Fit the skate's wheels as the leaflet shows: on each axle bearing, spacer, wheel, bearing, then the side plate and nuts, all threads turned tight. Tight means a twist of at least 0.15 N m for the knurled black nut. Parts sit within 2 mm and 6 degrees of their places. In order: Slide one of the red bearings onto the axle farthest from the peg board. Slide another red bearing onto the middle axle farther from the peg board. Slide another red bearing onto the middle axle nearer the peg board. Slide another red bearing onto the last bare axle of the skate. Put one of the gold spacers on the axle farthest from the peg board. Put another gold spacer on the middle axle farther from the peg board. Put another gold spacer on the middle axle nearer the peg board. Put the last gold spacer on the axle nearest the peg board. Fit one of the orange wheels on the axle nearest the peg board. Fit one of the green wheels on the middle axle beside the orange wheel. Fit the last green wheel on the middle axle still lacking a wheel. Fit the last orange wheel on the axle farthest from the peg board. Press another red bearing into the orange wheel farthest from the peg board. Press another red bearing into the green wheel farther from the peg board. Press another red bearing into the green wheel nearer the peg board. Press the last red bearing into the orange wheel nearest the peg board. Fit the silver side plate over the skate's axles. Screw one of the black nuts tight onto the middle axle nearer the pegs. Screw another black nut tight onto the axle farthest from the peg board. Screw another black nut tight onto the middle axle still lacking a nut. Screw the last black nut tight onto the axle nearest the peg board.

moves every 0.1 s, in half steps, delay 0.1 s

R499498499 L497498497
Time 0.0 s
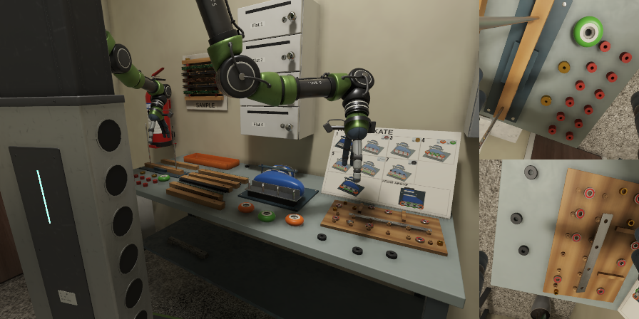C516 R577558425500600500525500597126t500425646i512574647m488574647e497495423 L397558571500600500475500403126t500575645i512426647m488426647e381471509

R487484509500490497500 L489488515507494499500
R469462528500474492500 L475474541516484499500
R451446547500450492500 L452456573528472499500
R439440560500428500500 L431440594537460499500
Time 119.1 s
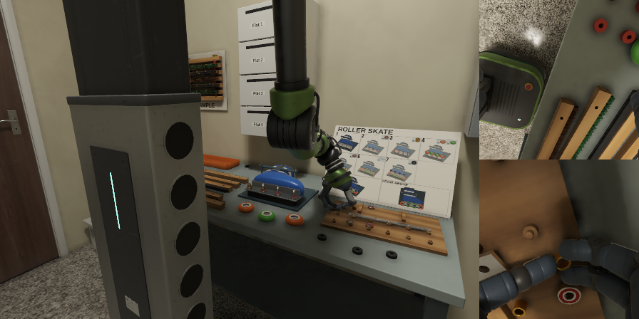C516 R580604457500600500429500570001t500490629i512508631m488508630e529524396 L394567516500600500536500593126t500575645i512426647m488426647e442523434

R475396511500482500500
R452382520500470500500
R422386533500462500500
R396402545500456500500
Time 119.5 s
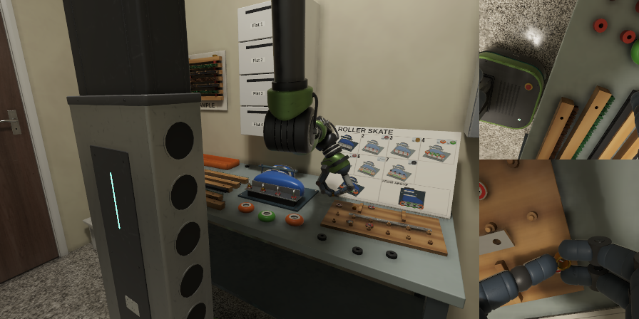C516 R575587459500600500421500561001t500490628i512508631m488508630e525524391 L393567515500600500536500593126t500575645i512426647m488426647e442523434

R375428554500454500500
R366450559500454500500
R360474560499456502500t500502500i500497498
R363494559500458503500
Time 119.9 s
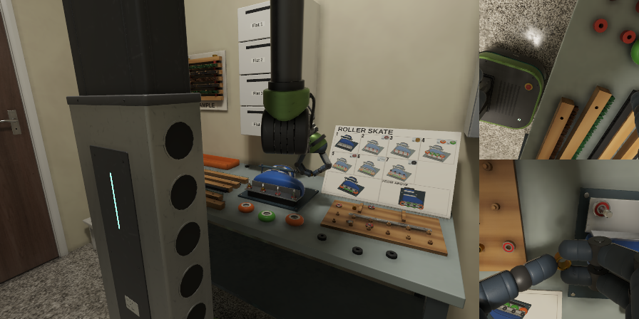C516 R555575469501600500408501539001t500490629i512508631m488508630e523525391 L393567515500600500536500593126t500575645i512426647m488426647e442523434

R381514551500466503500
R405526540502476501500
R441524523
hold
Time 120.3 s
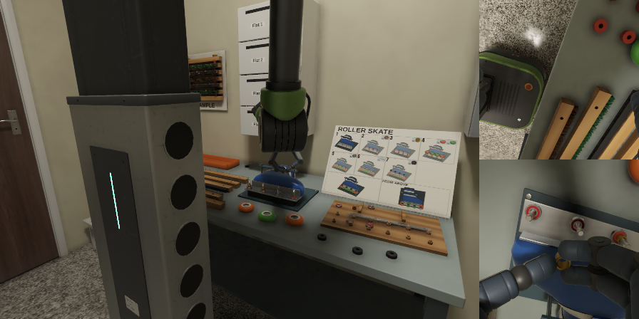C516 R536577477501600499402501521001t500490629i512508630m488508630e522524395 L393567516500600500536500593126t500575645i512426647m488426647e442523434

hold
hold
hold
R501516498499500502500
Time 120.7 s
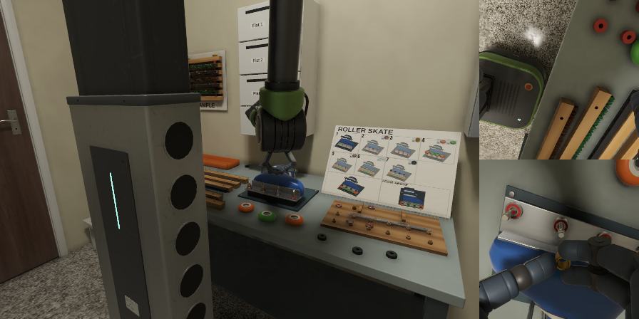C516 R533579478501600500402501520001t500490629i512508630m488508630e521524395 L393567516500600500536500593126t500575645i512426647m488426647e442523434

R500534497496500502500
R500550497
R501552496494500500500
R501546496
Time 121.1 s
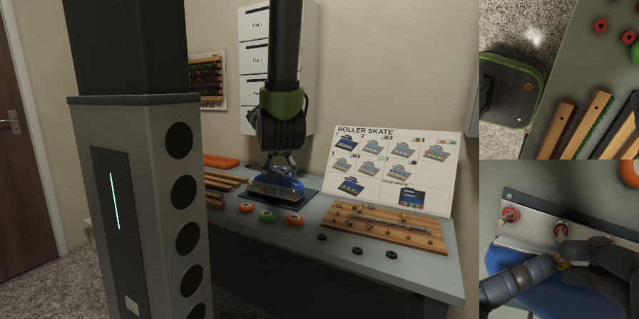C516 R533583478500600498402500520001t500490629i512508630m488508630e521524396 L393567516500600500536500593126t500575645i512426647m488426647e442523434

R500538497
R500532497t500503498m500498499
R498528499
R500526497
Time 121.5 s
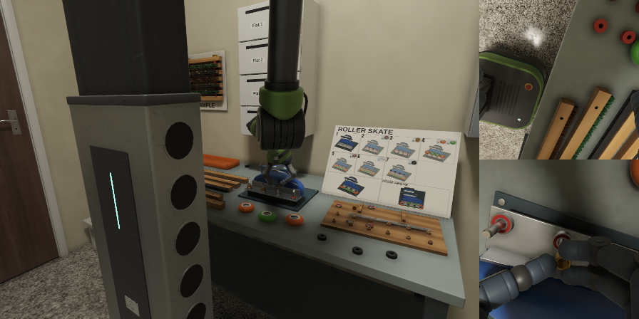C516 R534591478500600496402501520001t500490629i512508630m488508630e521524398 L393567516500600500536500593126t500575645i512426647m488426647e442523434

R500526497
R500526497
R500524497
R500516497
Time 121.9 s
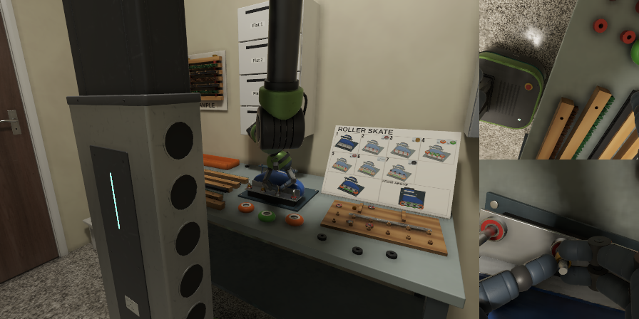C516 R534595478500600496402501520001t500490629i512508630m488508630e521524398 L393567516500600500536500593126t500575645i512426647m488426647e442523434

hold
hold
hold
hold
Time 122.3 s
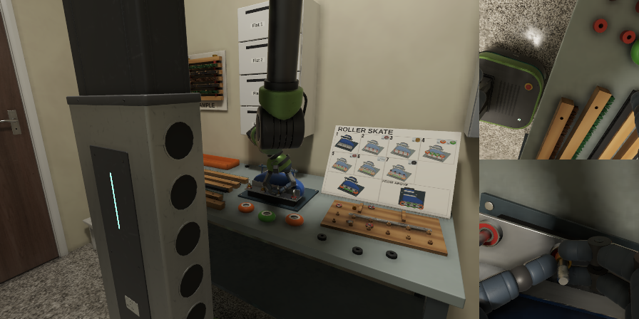C516 R534597478500600496402501520001t500490629i512508630m488508630e521524399 L393567516500600500536500593126t500575645i512426647m488426647e442523434

Rt500502499i500498499
Rt500501500i500499500m500499500
Rt500499500i500501500m500501500
Rt500498500i500502500m500502500
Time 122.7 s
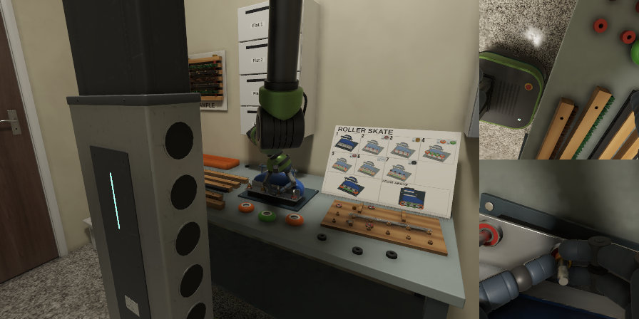C516 R534597478500600496402500520002t500490629i512508631m488508630e521524399 L393567516500600500536500593126t500575645i512426647m488426647e442523434

Rt500496500i500504500m500504500
Rt500495500i500505500m500505500
Rt500488500i500514500m500515500
Rt500481500i500520500m500522500
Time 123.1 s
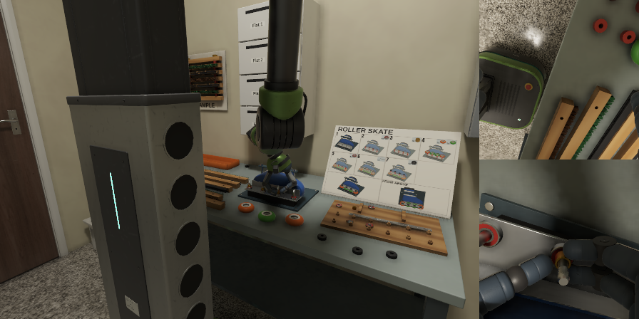C516 R534597477500600496402501520014t500483629i512515631m488514630e521524399 L393567516500600500536500593126t500575645i512426647m488426647e442523434

Rt500476511i500525510m500526510
Rt500476516i500525516m500525516
hold
R500504497t500489508i500508507m500511509
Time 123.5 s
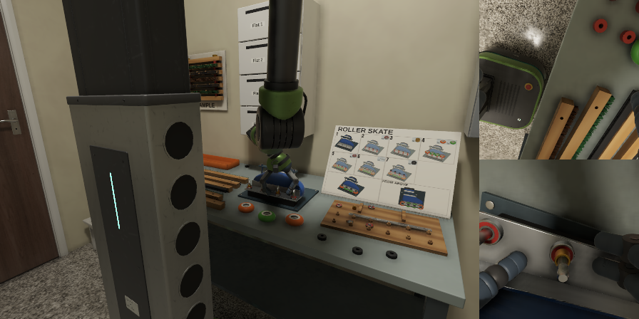C516 R534596478500600497402501520061t500461641i512541643m488537641e521524399 L393567515500600500536500593126t500575645i512426647m488426647e442523434

Rt500492504m500510505
Rt500492502m500513504
R501514496t500493502m500515503
R501502496t500493501m500516503
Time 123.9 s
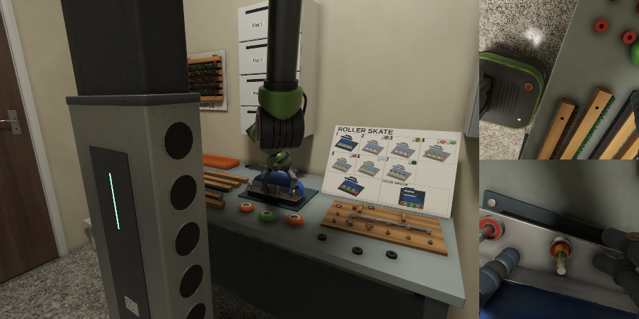C516 R533595478500600498402501520071t500453646i512546647m488537646e521524398 L393567515500600500536500593126t500575645i512426647m488426647e442523434

R501486496m500518502
R501460496t500502499i500497500m500506501
R504434495t500517498i500488499m500488498
R522420493502506501500t500531494i500478497m500472495
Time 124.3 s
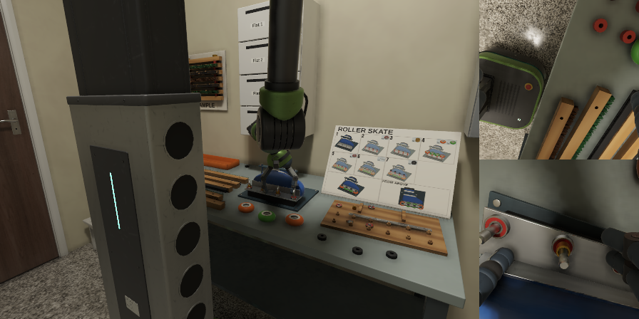C516 R534592478499600497402500520079t500451647i512544647m488549648e521524398 L394568516500600500536500593126t500575645i512426647m488426647e442523434

R546422486502512504500t500499499i500503500m500502499
R571438481502520507500t500489500m500509500
R586456479502524507500
R595472478504526508500
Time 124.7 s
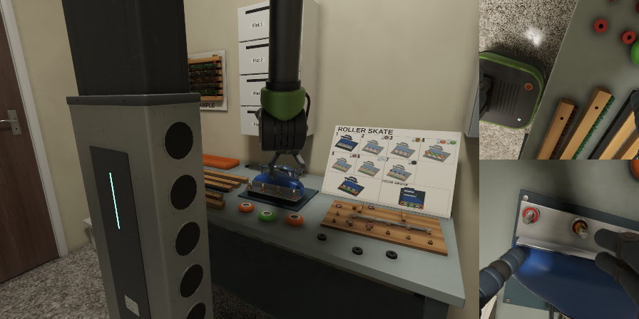C516 R542579476497600498404497527068t500457645i512542647m488542647e522524396 L393567515500600500536500593126t500575645i512426647m488426647e442523434

R598482478505526507500
R600492478505526507500
R600498478505528507500
R600506475505528507500
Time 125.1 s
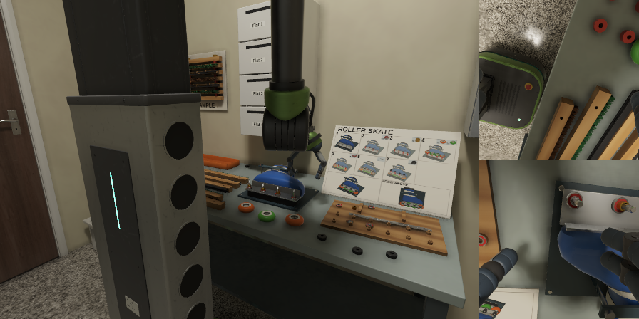C516 R560577472491600502410491544075t500453645i512545647m488545646e526524396 L393567516500600500536500593126t500575645i512426647m488426647e442523434

R599514476506528505500
R597522475506528505500
R595530478506526505500
R586538479506524505500
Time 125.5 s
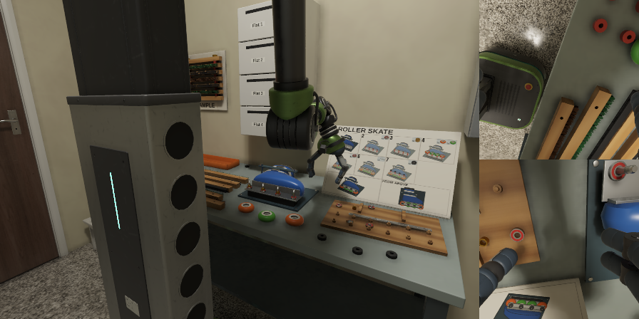C516 R575579469488599506418486556075t500453645i512545647m488545646e528524397 L393567515500600500536500593126t500575645i512426647m488426647e442523434

R574544481506520505500
R554546486504514501500
R535542490503510500500
R518528494
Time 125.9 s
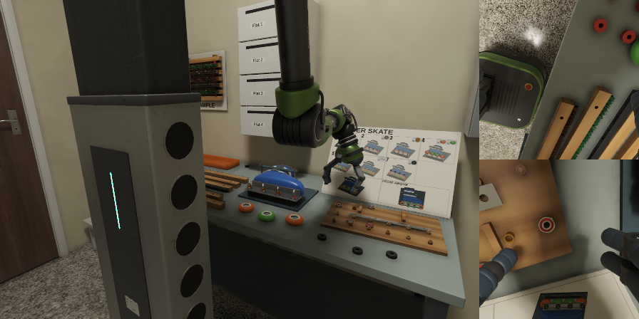C516 R588588466486598511426482565075t500453645i512545647m488545646e534523400 L394567515500600500536500593126t500575645i512426647m488426647e442523434

hold
hold
hold
hold
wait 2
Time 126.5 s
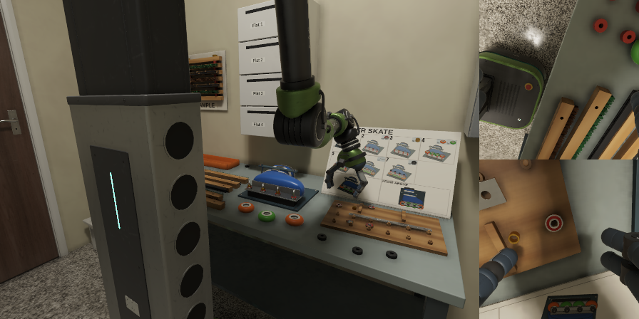C516 R589589466487598511426482565075t500453645i512545647m488545646e534523401 L394567515500600500536500593126t500575645i512426647m488426647e442523434

R497498497
hold
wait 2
R500518497500494500500
R500536497500488500500
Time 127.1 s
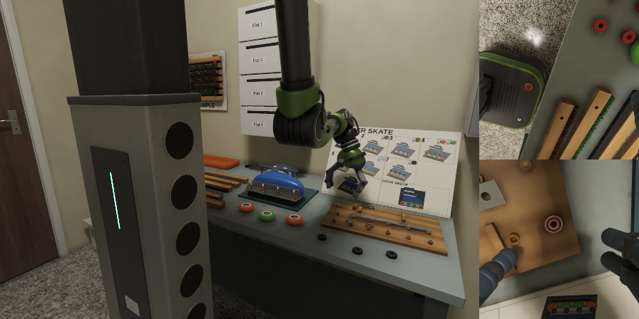C516 R589590466487598511426483565075t500453645i512545647m488545646e534523400 L393567515500600500536500593126t500575645i512426647m488426647e442523434

R498546496500488500500
R498542499
R498532499
R498522499
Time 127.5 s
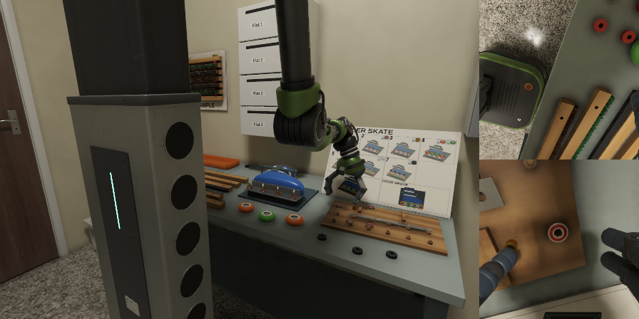C516 R589597466486598510423483561075t500453645i512545647m488545646e534522401 L394567515500600500536500593126t500575645i512426647m488426647e442523434

R496512499
R492510501
R489508504
R488508505t500500501
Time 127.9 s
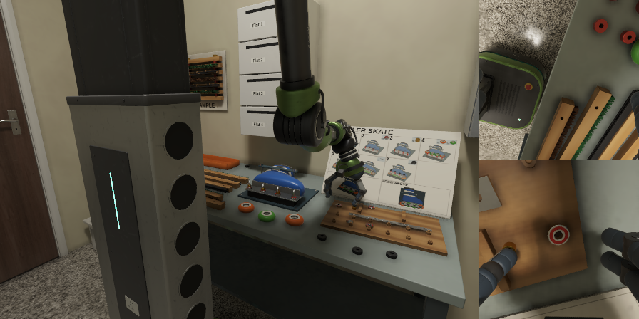C516 R588598466488599510422484561076t500452645i512545647m488545646e534522401 L393567515500600500536500593126t500575645i512426647m488426647e442523434

hold
R493506502t500503501
R496496499t500505501
R496482499t500506501
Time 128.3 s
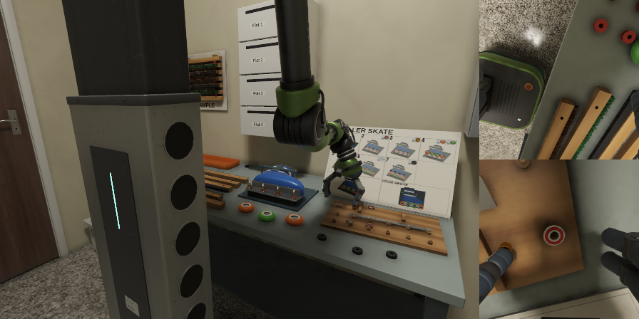C516 R587598467488599509422485561078t500450645i512545647m488545646e534522402 L393567515500600500536500593126t500575645i512426647m488426647e442523434

R497466497t500505501
R498456499
R498466496t500499500
Rt500498499
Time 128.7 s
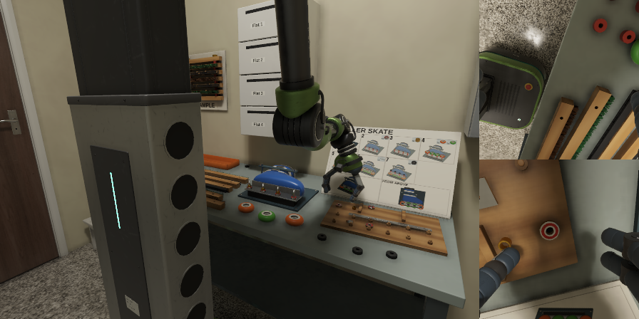C516 R587592467486599511422483561073t500455646i512545647m488545646e533523400 L393567515500600500536500593126t500575645i512426647m488426647e442523434

R500494497
hold
hold
hold
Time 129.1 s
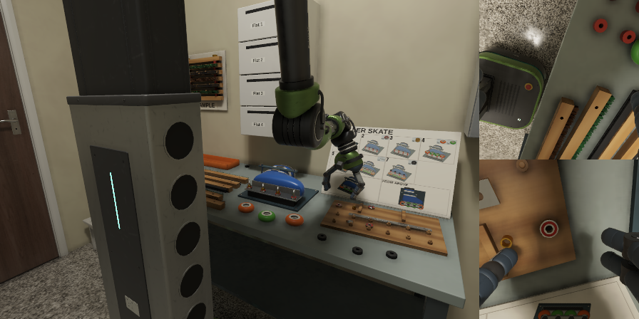C516 R587591467486598510423483561075t500453645i512545647m488545646e533523400 L393567515500600500536500593126t500575645i512426647m488426647e442523434

R507496495498484499500t500504497i500496496m500496496
R513492490498470496500t500512486i500488486m500488486
R517492486497454495500t500513485i500487485m500487485
R517494486496446492500t500512487i500489488m500489488
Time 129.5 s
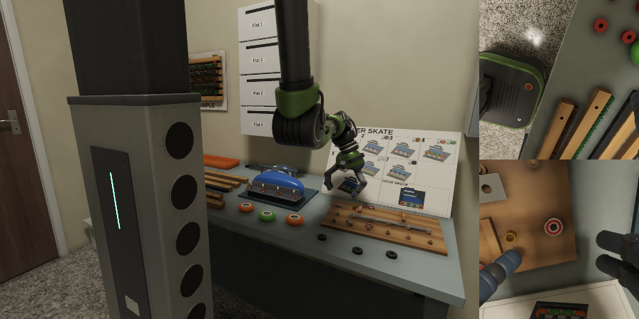C516 R589591466486599508415484550053t500464635i512534636m488534636e533523399 L393567515500600500536500593126t500575645i512426647m488426647e442523434

R517498486496442492500t500511494i500490495m500490495
R516500487498440490500t500511498i500490498m500490498
R516502487499440492500t500512500i500488500m500488500
R514504486499440492500t500503499i500498499m500498499
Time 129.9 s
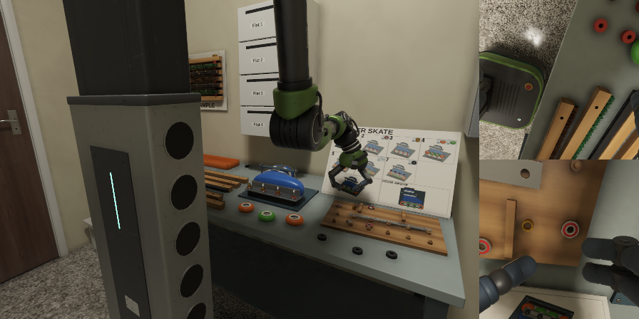C516 R591590464489599502403489522032t500475629i512524631m488524631e531523397 L393567515500600500536500593126t500575645i512426647m488426647e442523434

R514506486501442490500t500510495i500492497m500492497
R516510487502442491500t500503500i500498500m500498500
R513512488503442490500t500509496i500492498m500493498
R512514489503442490500t500499503i500499502m500499502
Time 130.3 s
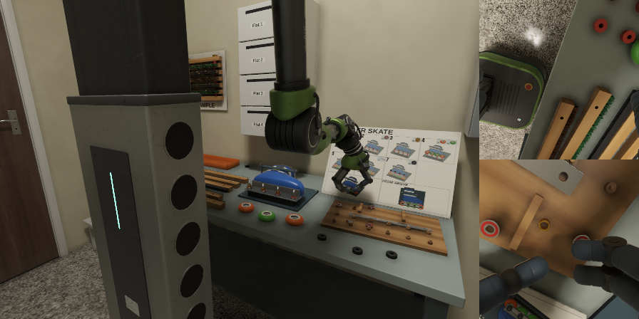C516 R594592462494600499401494487018t500483627i512518630m488518629e528524392 L393567515500600500536500593126t500575645i512426647m488426647e442523434

R509518489503446490500t500504499i500496499m500496499
R509520492504452493500t500510494i500491496m500491496
R505514494504468495500t500499502i500501501m500500501
R503508497i500503502
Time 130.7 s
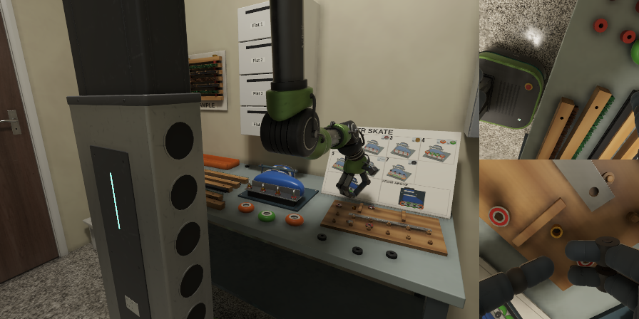C516 R596595460499600499410499457004t500490625i512511628m488512628e526525388 L393567515500600500536500593126t500575645i512426647m488426647e442523434

hold
hold
R498498499500500500500
R500500497t500501500i500499500m500499500
R502512494500496500500
